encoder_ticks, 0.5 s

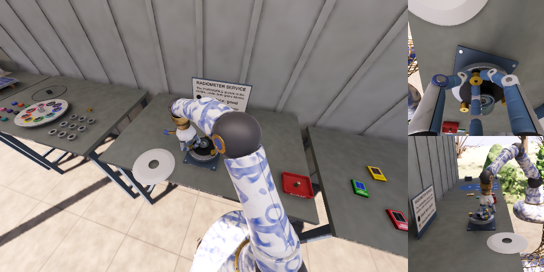R joints -45 37 4 81 -10 65 67, 432 370 87, 5 -11 -99, 97 -23 8, 18, tips 0 -16 145, 14 8 145, -16 9 146. Torso joints 500. Base. Head 17 48. Camera 16 174 672, 64 19 -74, 29 -96 0
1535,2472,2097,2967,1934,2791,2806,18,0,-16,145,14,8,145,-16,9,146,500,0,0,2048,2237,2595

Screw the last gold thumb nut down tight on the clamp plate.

1416,2476,1919,2965,2046,2787,3512,3,0,-7,141,-1,3,138,0,-1,137,500,0,0,2048,2235,2595
